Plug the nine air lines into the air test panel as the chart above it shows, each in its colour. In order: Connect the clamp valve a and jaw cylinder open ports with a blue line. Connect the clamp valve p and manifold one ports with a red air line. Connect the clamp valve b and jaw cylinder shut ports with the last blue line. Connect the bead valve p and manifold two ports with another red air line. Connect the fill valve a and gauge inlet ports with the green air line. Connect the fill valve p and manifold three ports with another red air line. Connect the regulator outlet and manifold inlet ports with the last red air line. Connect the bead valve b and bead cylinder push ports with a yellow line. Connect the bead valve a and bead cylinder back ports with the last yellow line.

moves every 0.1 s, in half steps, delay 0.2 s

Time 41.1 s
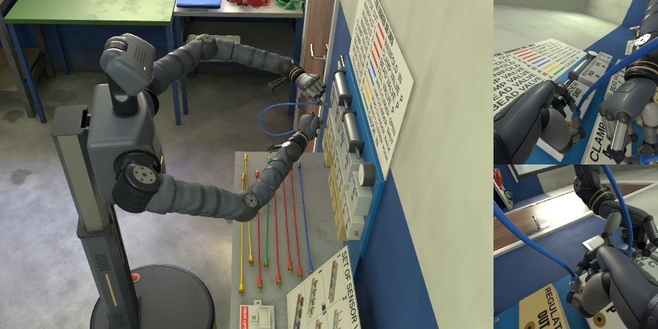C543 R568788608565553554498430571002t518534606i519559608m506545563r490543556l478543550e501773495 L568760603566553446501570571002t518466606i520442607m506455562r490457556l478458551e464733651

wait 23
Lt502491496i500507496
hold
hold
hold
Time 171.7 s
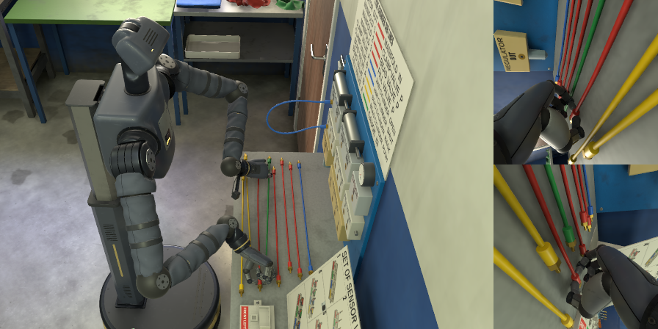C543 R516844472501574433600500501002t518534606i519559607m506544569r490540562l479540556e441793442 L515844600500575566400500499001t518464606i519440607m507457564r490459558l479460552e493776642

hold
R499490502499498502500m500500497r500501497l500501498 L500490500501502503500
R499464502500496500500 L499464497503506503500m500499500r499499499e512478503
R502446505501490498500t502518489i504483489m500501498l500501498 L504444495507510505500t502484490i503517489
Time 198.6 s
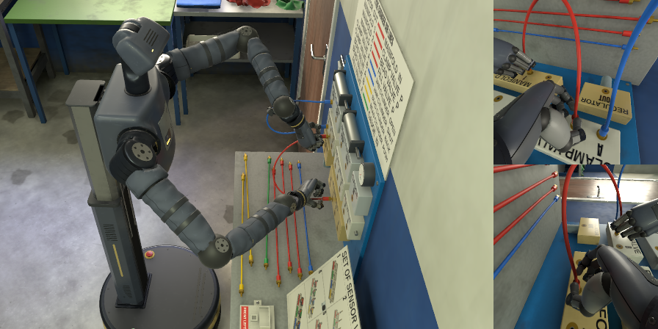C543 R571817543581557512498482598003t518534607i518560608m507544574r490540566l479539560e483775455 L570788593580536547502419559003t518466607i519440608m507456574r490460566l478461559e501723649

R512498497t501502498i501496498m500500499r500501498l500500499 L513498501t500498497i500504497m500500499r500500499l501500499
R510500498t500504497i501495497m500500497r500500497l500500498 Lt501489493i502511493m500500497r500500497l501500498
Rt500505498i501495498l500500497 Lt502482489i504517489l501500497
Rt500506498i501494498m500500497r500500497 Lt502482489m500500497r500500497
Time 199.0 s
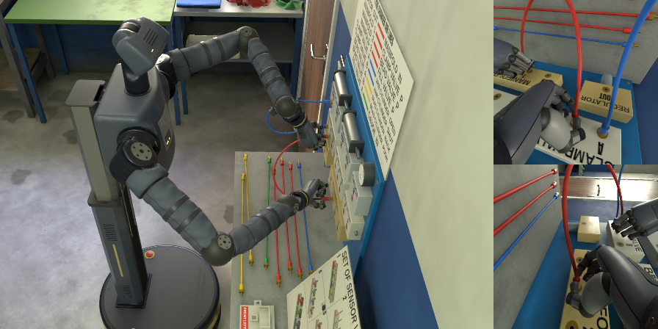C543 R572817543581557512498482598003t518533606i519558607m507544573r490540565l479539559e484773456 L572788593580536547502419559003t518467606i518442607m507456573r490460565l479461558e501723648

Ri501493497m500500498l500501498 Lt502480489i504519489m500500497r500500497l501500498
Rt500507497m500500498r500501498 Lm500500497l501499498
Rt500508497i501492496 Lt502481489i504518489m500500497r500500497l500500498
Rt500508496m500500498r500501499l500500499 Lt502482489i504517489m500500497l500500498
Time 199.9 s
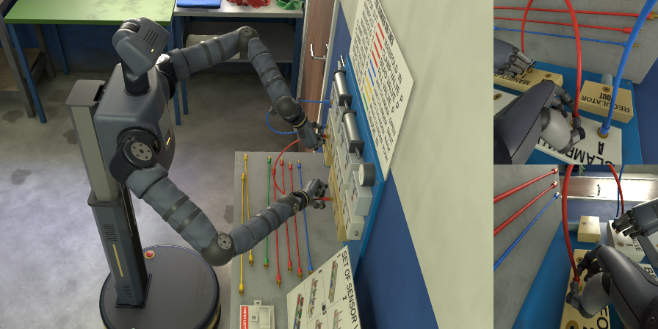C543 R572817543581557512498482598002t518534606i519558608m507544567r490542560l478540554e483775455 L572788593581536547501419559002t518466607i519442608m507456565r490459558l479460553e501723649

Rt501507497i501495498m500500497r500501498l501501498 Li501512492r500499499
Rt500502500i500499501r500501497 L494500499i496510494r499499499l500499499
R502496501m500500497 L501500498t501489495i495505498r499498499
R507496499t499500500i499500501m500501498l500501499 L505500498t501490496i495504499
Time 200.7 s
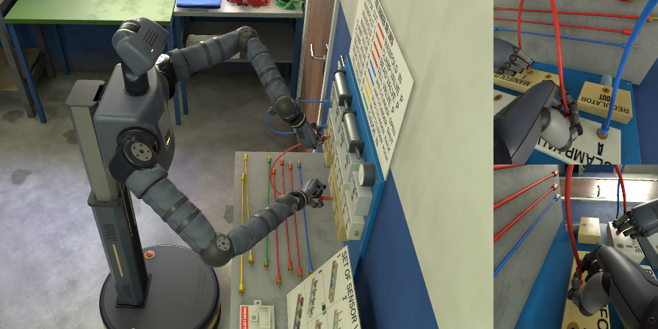C543 R571817544581557512498482598000t519539605i519551606m507545564r490543557l479542552e484774455 L571787593580536547502419559000t517461605i520447607m506457567r490459560l479461555e501723648

Ri499502502m500500505r500499505l501499504 Lm500499505r500500501
R504504500500500500500 L504504500i499499500
Rm499500503r500500502l501500502 L504502500500500500500i499500499m500500503
hold
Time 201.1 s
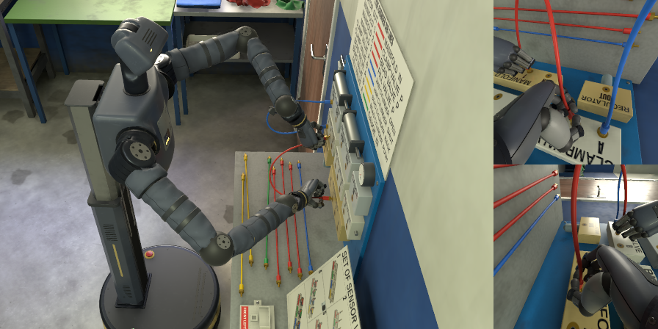C543 R571817543581557512498482598000t519538606i520552606m507544570r490540563l479539557e484774456 L572787593580536547502419559000t518463607i519442609m506456575r490460566l478461559e501723648

Rl500500501 Lm500500501
Rt499500500r500500501 Li500502499m501500500
Ri500502501 Lm500500499
Ri500503501
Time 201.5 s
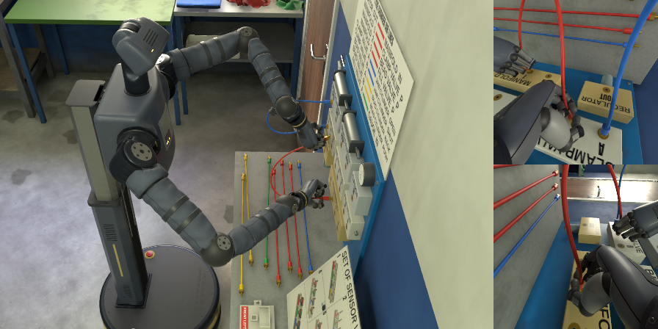C543 R571817544581557512497482598000t519538606i519553607m506543573r490540564l479539558e484774456 L572788593580536547502419559000t518463607i518442608m506456576r490460566l478461559e501723648

hold
hold
L504500502
Rm500500501r500500501l500500501 Lm499500500
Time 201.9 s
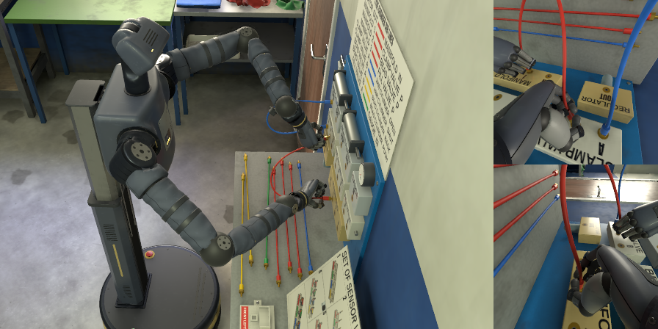C543 R571817543581557512498482598000t519538606i519556608m506544573r490540565l479539559e484774456 L572788593580536547502419559000t518463607i519443608m506456575r490460566l479461559e501723648

hold
Rt498499501
hold
hold
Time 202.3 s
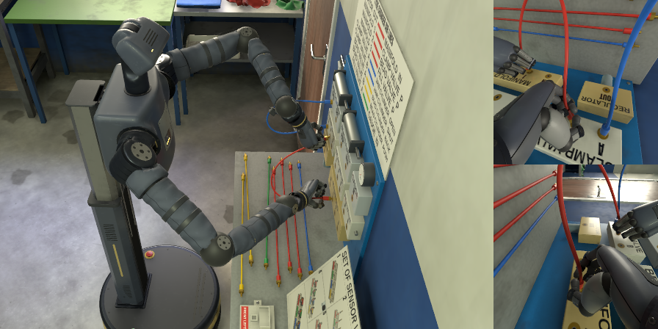C543 R571817543581557512498482598000t519538606i519556608m506544574r490540566l479539559e484774456 L572788593580536547502419559000t518463607i519443608m506456574r490460566l479461559e501723648

Rt497499501
Lm500501500
hold
Lm501500500
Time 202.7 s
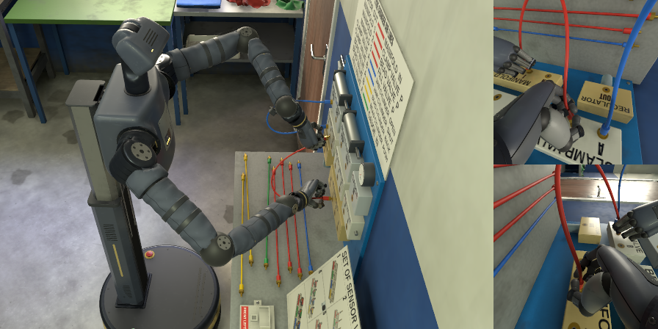C543 R571817544581557512498482598000t518537606i519556608m506544574r490540566l479539559e484774456 L572788593580536547502419559000t518463607i519443608m506456574r490460566l479461559e501723648

hold
hold
Rt497500501 Lm500500501
hold
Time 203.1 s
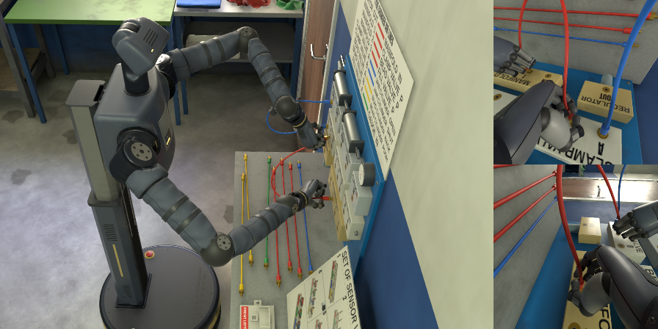C543 R571818544581557512498482598000t518537606i519556608m506544574r490540566l479539559e484774456 L572788593580536547502419559000t518463607i519444608m507456574r490460566l479461559e501723648

hold
R504498500
hold
Lm499501501
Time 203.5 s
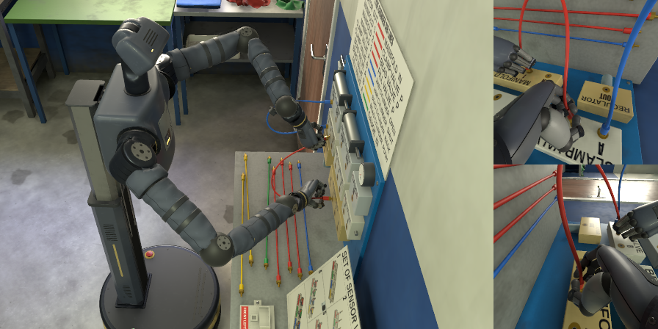C543 R571818543581557512498482598000t517538606i519556608m506544574r490540566l479539559e484774456 L572788593580536547502419559000t518463607i519444608m507456574r490460566l479461559e501723648

hold
hold
Rt497499501 Li499501500
Lm500500501
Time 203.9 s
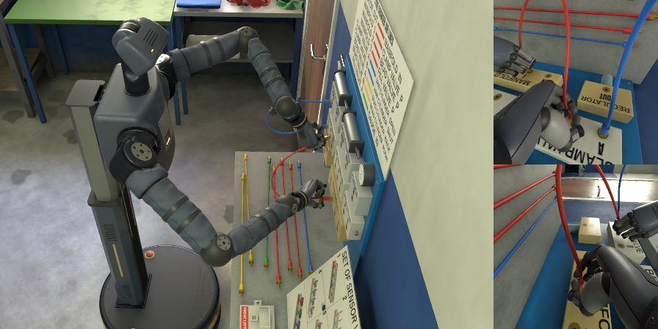C543 R571818544581557512498482598000t517538607i519556608m506544574r490540566l479539559e484774456 L572788593580536547502419559000t518463607i519444608m506457574r490460566l479461559e501723648

hold
hold
Lm500499500
Rt498499500
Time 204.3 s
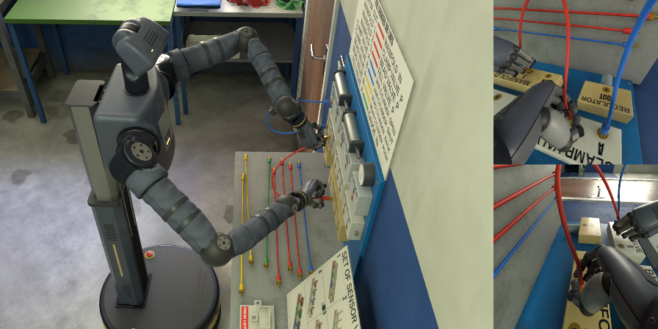C543 R571817544581557512498482598000t517537607i519556608m506544574r490540566l479539559e484774456 L572788593580536547502419559000t518463607i518444608m506457575r490460566l479461559e501723648

hold
hold
Lm499500501
hold
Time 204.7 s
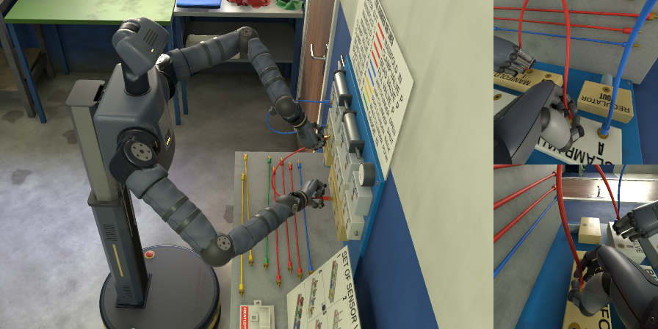C543 R571818544581557512498482598000t517537606i519556608m506544574r490540566l479539559e484774456 L572788593580536547502419559000t518463607i518444608m506456574r490460566l479461559e501723648

hold
Li500500499
Rt498500501
Lm500500501
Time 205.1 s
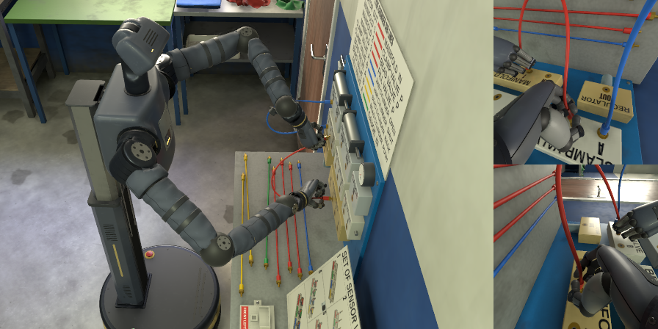C543 R571817543581557512498482598000t517537606i519556608m506544574r490540566l479539559e484774456 L572788593580536547502419559000t518463607i518444608m506456574r490460566l479461559e501723648

Rt498501500
hold
Li499501499
Rt499502500
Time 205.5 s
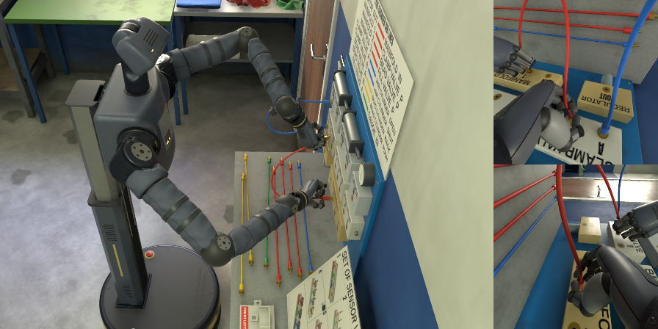C543 R572817543581557512498482598000t517536607i519556608m506544574r490540566l479539559e484774456 L572788593580536547502419559000t518463607i519443608m506456574r490460566l479461559e501723648

Lm500500501
Rt499502499
R500500500
Rt499502499
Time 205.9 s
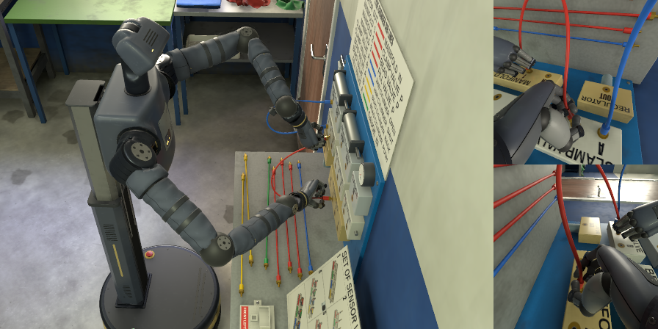C543 R572817543581557512498482598000t517537607i519556608m506544574r490540566l479539559e484774455 L572788593580536547502419559000t518463607i519444608m506456574r490460566l479461559e501723648

Rt500502499
hold
R500500500 Li499500500
hold
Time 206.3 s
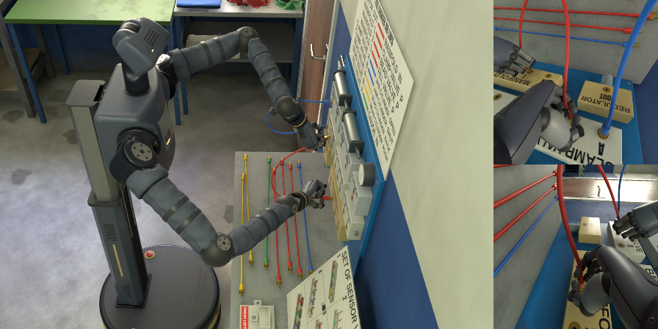C543 R571818543581557512498482598000t517537607i519556608m506544574r490540566l479539559e484774455 L572788593580536547502419559000t518463607i519444607m506456574r490460566l478461559e501723648

hold
hold
hold
Rt500494500i499508500
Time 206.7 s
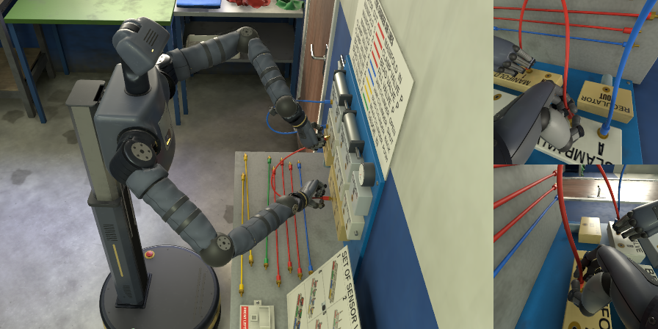C543 R571818543581557512498482598000t517537607i519556608m506544574r490540566l479539559e484774455 L572788593580536547502419559000t518463607i518443608m506456574r490460566l479461559e501723648

Rt500492501
Rt500491501
Rt500495500 Lm500501500
Rt500499499
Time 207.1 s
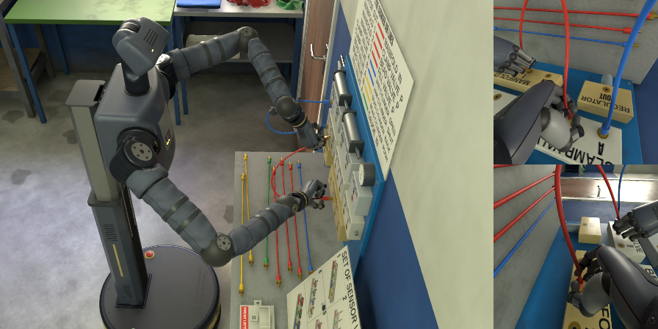C543 R571817543581557512498482598006t517532607i518563608m506544574r490540566l479539559e484774455 L572788593580536547502419559000t518463607i518443608m506456574r490460566l479461559e501723648

hold
R498498499 Li499501500
R496494500t500501500 Lm500500501
R494492499499500502500
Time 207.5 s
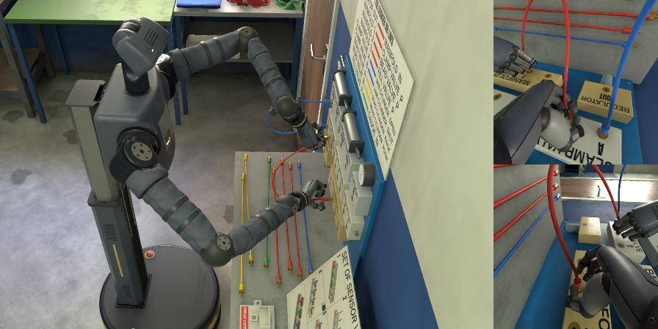C543 R571817543581557512498482598009t517530606i518564608m506544574r490540566l479539559e484774455 L572788593580536547502419559000t518463607i519444608m506457574r490460566l479461559e501723648

hold
hold
hold
Rt500505500i500495500
